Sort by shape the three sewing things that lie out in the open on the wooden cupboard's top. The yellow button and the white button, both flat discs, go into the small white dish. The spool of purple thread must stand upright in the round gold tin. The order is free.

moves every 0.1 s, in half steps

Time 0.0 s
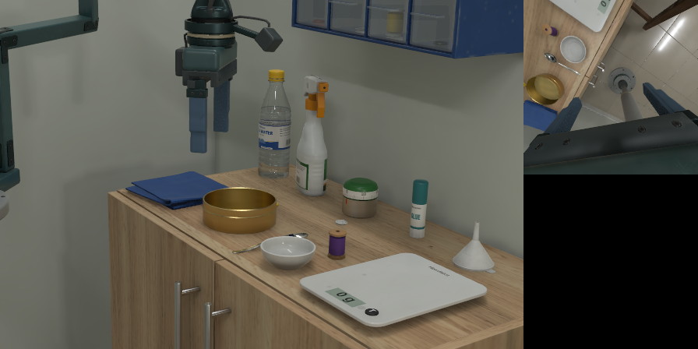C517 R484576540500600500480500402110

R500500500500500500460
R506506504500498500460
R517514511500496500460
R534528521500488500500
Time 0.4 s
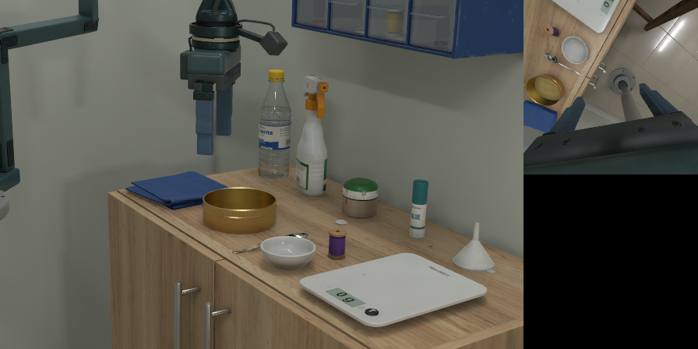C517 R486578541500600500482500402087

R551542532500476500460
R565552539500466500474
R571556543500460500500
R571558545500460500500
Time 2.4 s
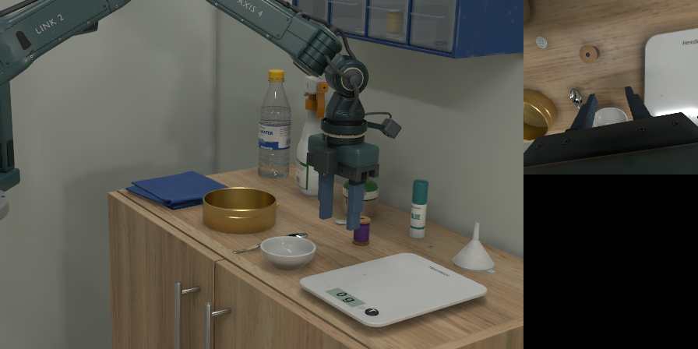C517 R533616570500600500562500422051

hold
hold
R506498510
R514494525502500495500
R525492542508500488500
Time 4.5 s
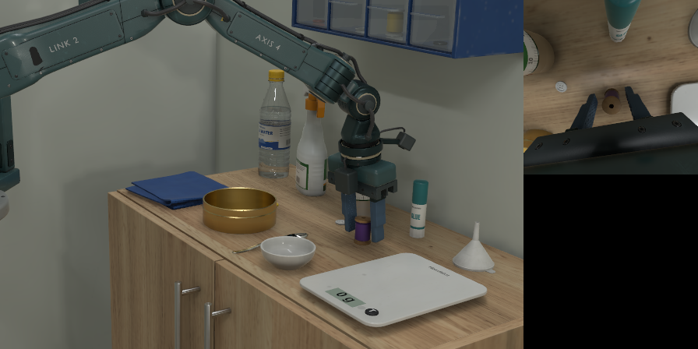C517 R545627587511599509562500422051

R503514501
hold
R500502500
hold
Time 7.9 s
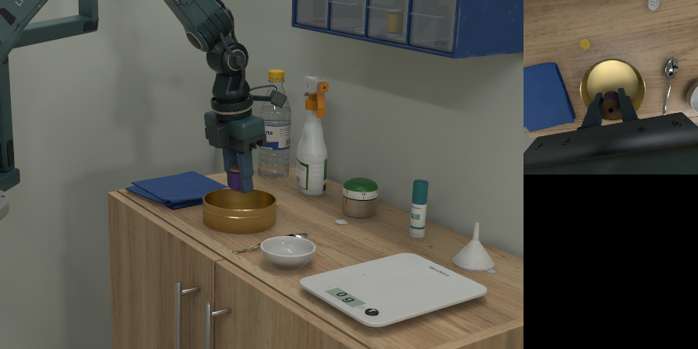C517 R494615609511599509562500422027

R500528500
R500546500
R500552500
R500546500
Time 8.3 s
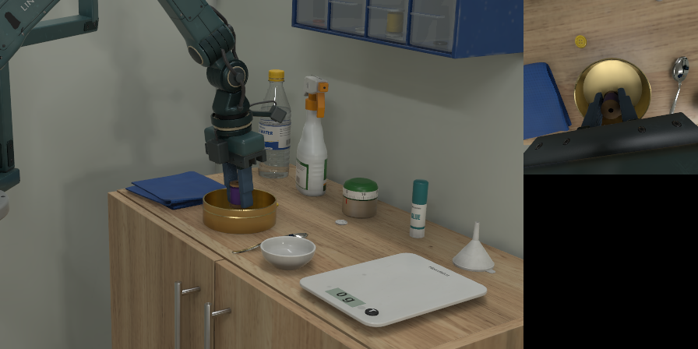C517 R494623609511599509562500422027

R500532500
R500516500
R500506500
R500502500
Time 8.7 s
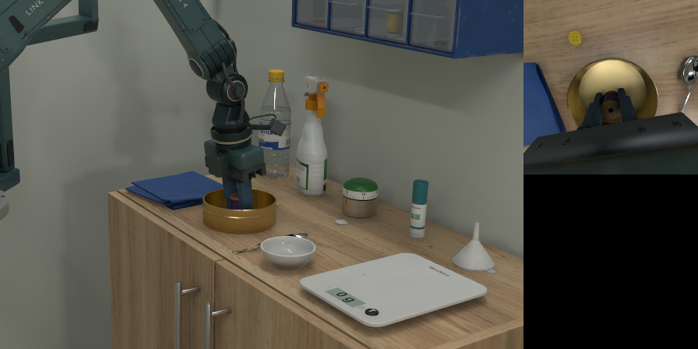C517 R494627609511599509562500422027

hold
hold
R500500500500500500516
hold
hold
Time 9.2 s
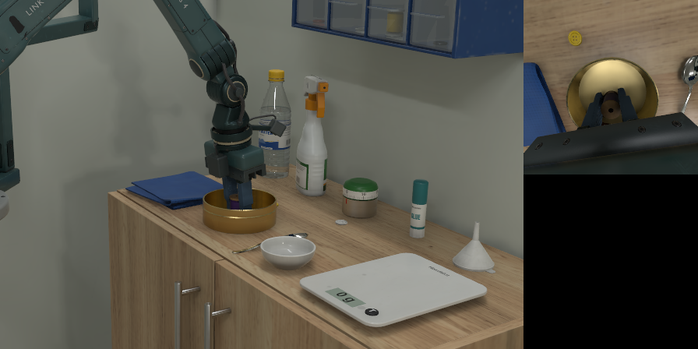C517 R494627609511599509562500422037

hold
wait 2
R500498500
R500486500
R500470500
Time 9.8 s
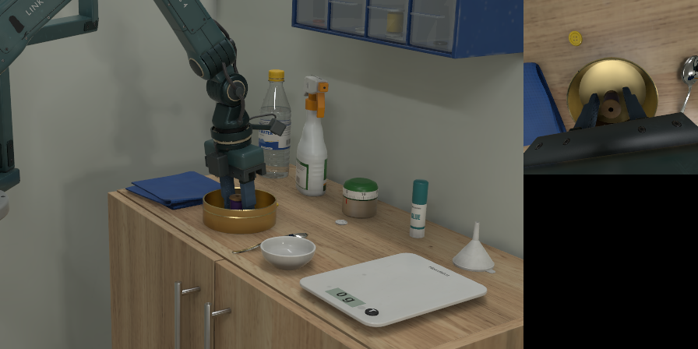C517 R494626609511599509562500422043

R501448502
R505430507498500501500
R516432526496500506500
R532446548493500509500
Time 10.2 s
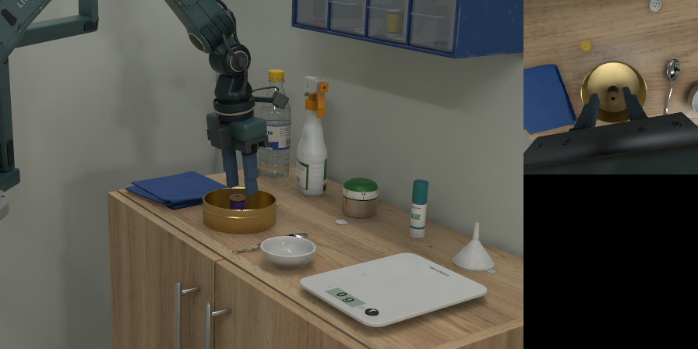C517 R495614611510599508562500422043

R546478568491500510500
R552504578493500509500
R545532571493500509500
R534544555494500507500
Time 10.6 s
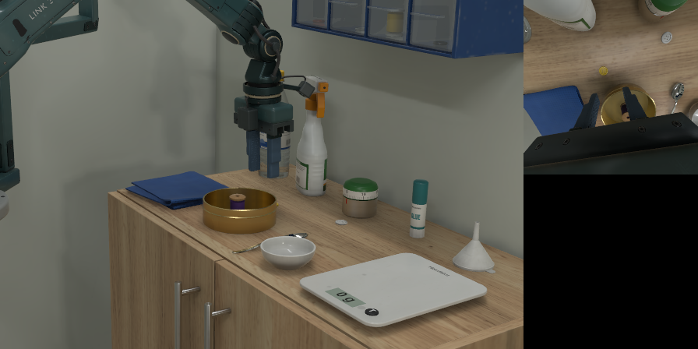C517 R505613625502600502562500422043

R521540537497500503500
R511528522499500503500
R506516510
hold
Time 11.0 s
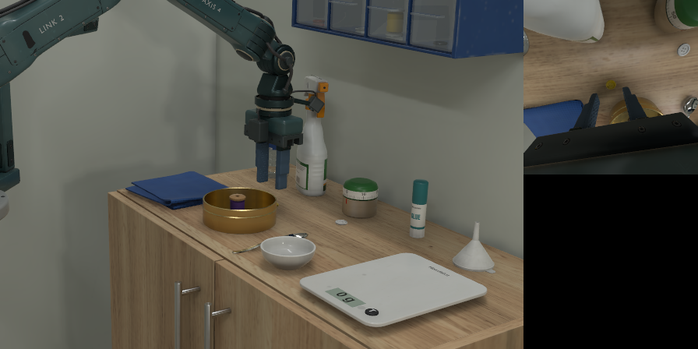C517 R508620631500600500562500422043

R501502502
hold
hold
R500510500
R499522498
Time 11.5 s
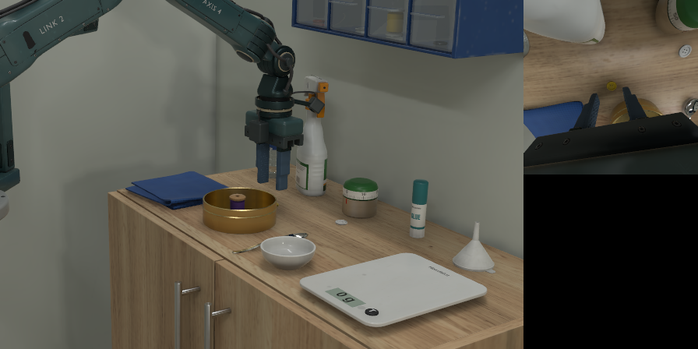C517 R508620631500600500562500422043

R499536498
R501540497
R502534499
R500522500
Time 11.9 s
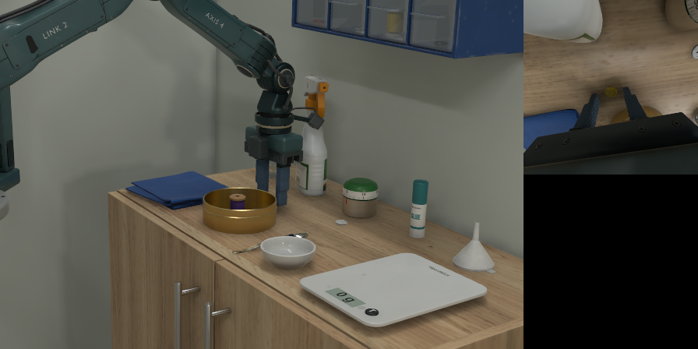C517 R508628631500600500562500422043

R500512500
hold
R500502500
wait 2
R500502500500500500460
R500502500500500500460
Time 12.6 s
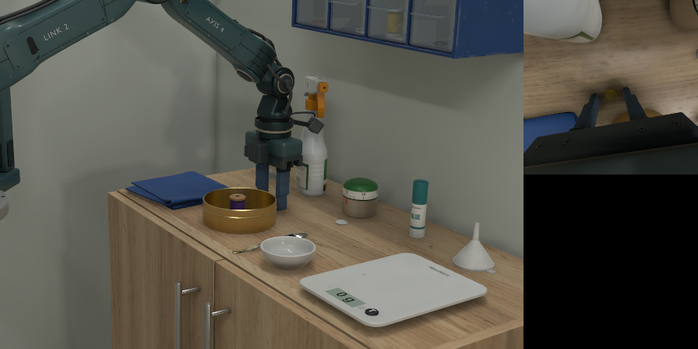C517 R508629631500600500562500422043

R500502500500500500460
hold
R500502500500500500469
hold
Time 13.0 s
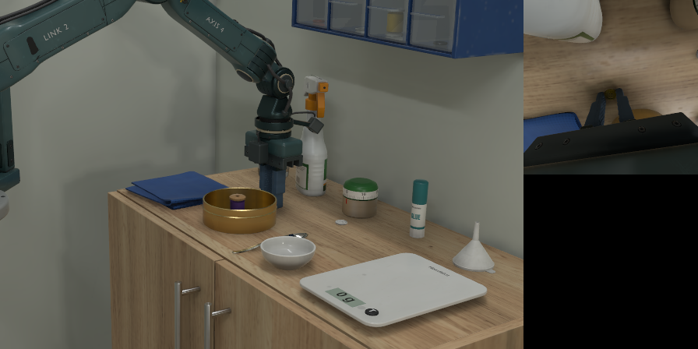C517 R508629631500600500562500422021

R499494498
R499480498
R503458492
R507436478
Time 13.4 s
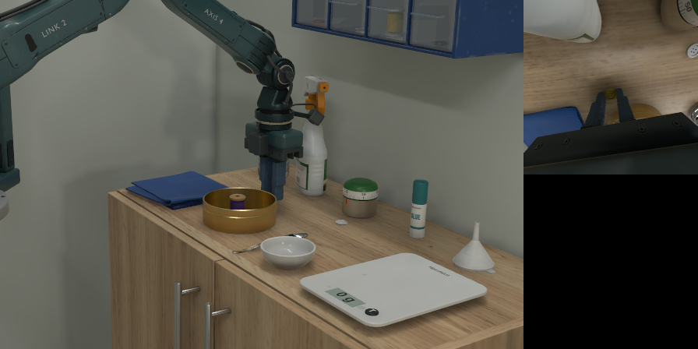C517 R508624630500600500562500422021

R512428454
R517434427
R518454407
R515470395
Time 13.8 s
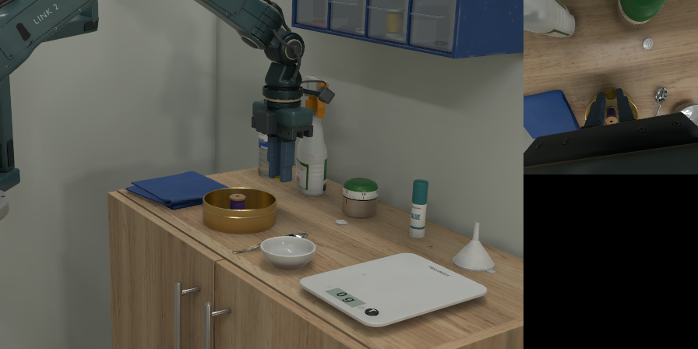C517 R511612614500600500562500422021

R512486392
R509494391
R507500390
R505506391
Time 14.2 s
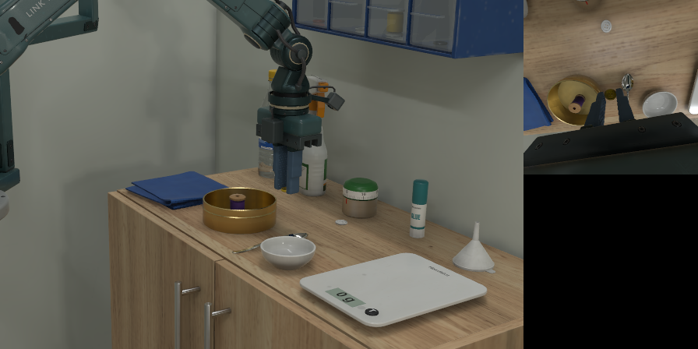C517 R513611592500600500562500422020

R505514391
R506520395
R505526402
R505528419
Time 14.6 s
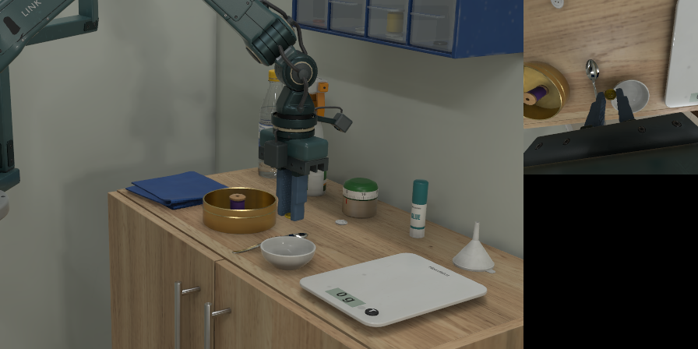C517 R514615571500600500562500422020

R504526438
R503520458
R502512478
R502506489
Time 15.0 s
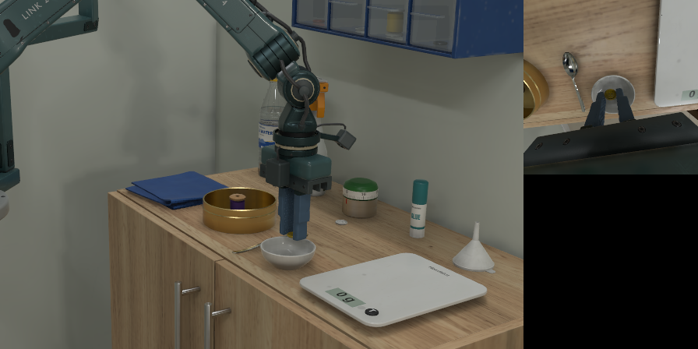C517 R515619563500600500562500422020

R500504496
hold
hold
hold
R500512500
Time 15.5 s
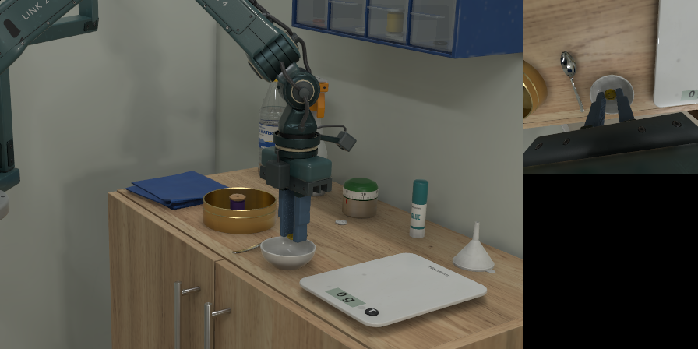C517 R515619562500600500562500422020

R500526500
R499534498
R499530498
R499520498
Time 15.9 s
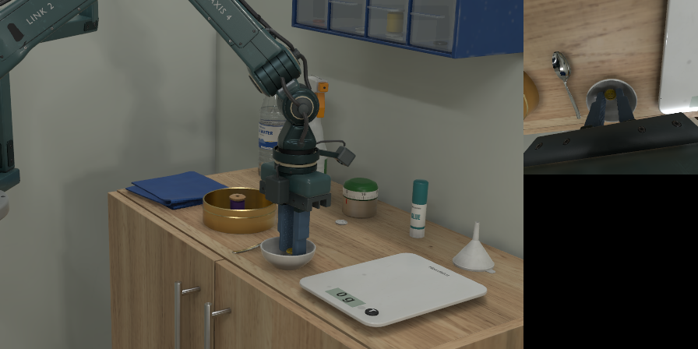C517 R515626562500600500562500422020

R500510500
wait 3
R500500500500500500510
R500500500500500500507
hold
hold
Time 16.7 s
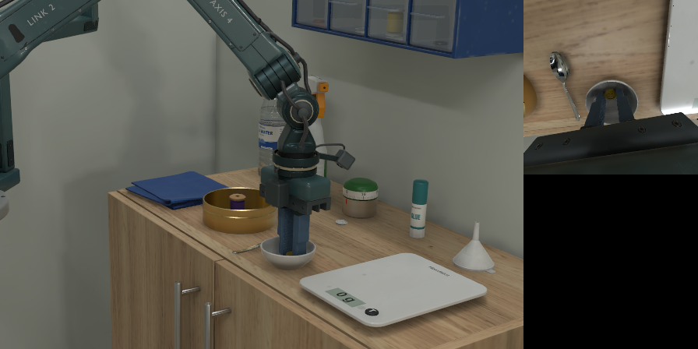C517 R515626562500600500562500422020

hold
hold
R500492500
R500476500
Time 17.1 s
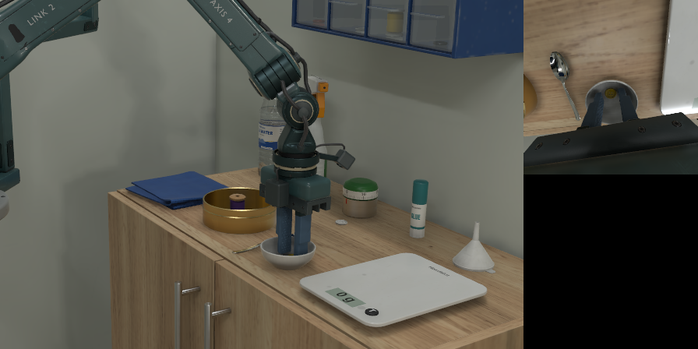C517 R515626562500600500562500422027

R505458507501498497500
R510442520505494496500
R523442547506490493500
R538456575507486491500
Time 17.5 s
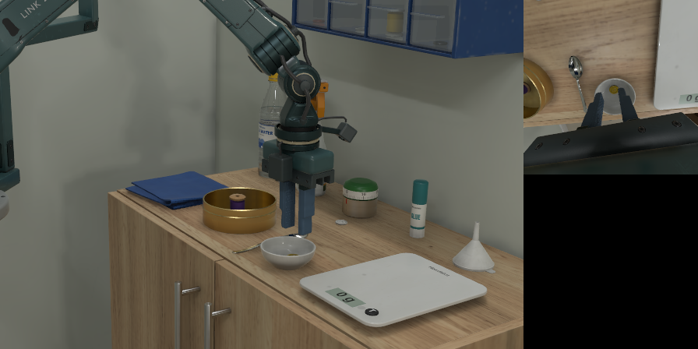C517 R517615567503600503565500424027

R549480597509484490500
R551502604511484489500
R552516606513484489500
R551522603513484489500
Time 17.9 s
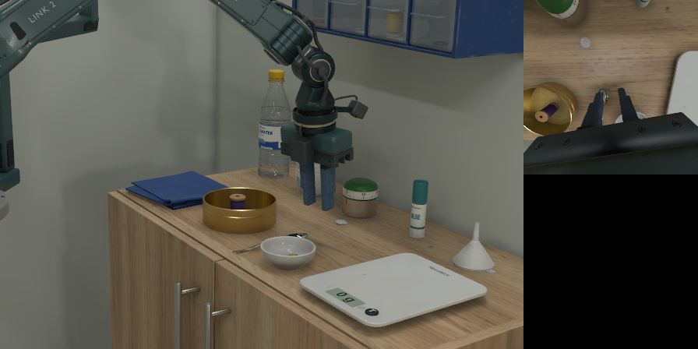C517 R527614587509599510573500432027

R546524591511484489500
R539520577510486492500
R530516559509490495500
R521512543507494495500
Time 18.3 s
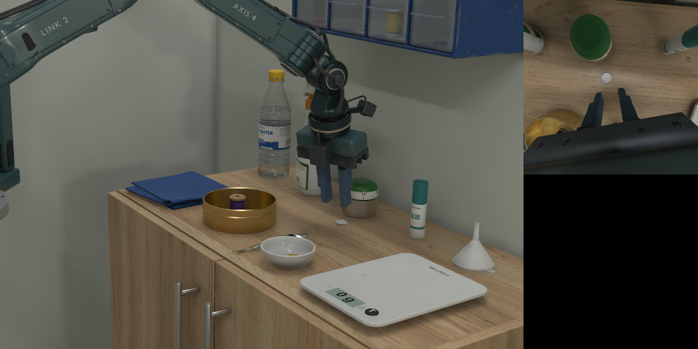C517 R535618604513597518580500439027

R514508531
R510504520
R506502510
R502502506
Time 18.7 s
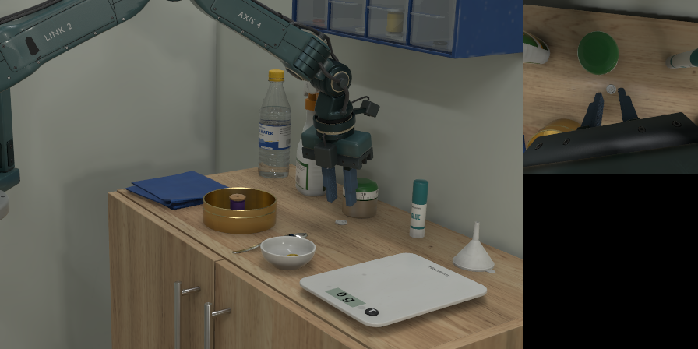C517 R538619608515597519580500440027

hold
R500500500
hold
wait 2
R503510501500500500515
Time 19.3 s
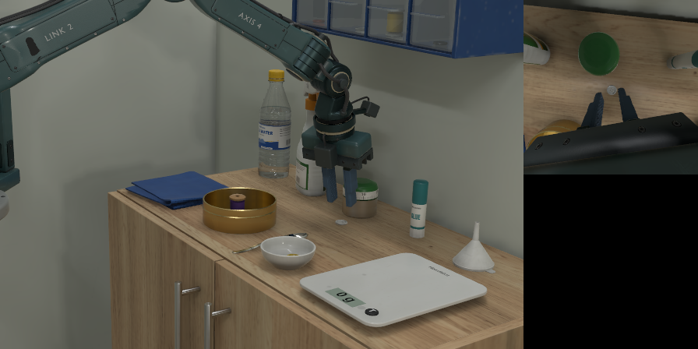C517 R538620609515597519580500440027

R503522503
R504534505
R505536507
R505532507
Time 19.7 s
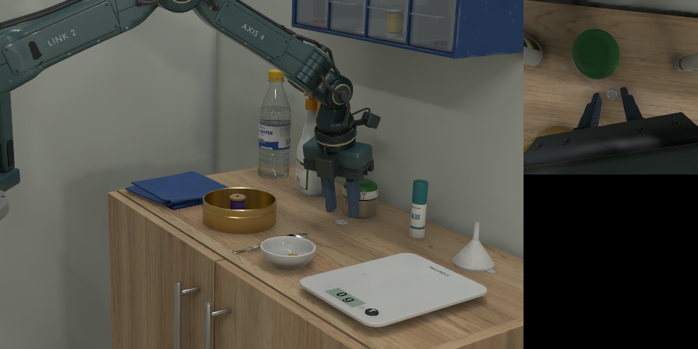C517 R538626610514597519580500440043

R504522505
R501512502
R500506500
hold
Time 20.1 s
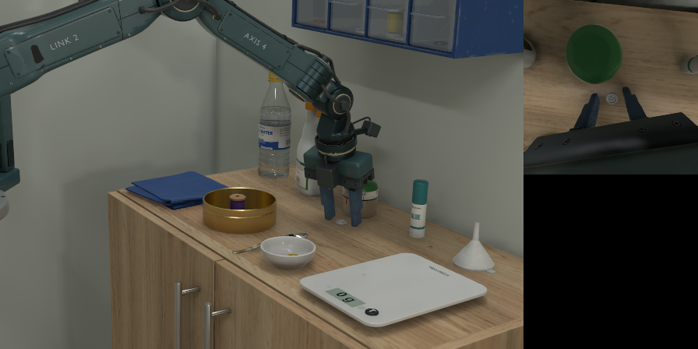C517 R539629610515597519580500440042

hold
R500500500500500500460
R500500500500500500460
R500500500500500500460
hold
R500500500500500500476
